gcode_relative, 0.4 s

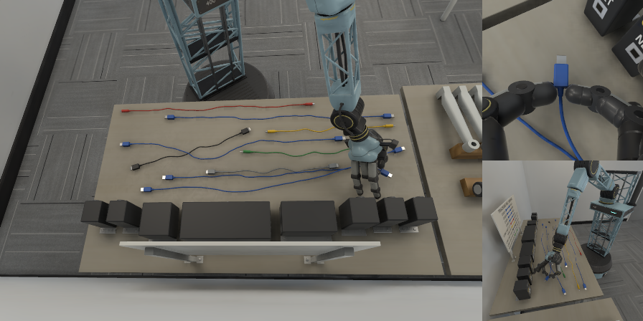R 931 140 50, 63 24 -74, 40 -91 4, 8, tips 0 -18 160, 30 94 176, 0 13 161, -30 95 176. Base. Camera 992 -383 976, -36 14 -92, 53 85 -7

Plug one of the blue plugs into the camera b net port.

G91 G1 X7.1 Y-8.5 Z6.1 A0.2 B0.0 C-18.9 S0.0
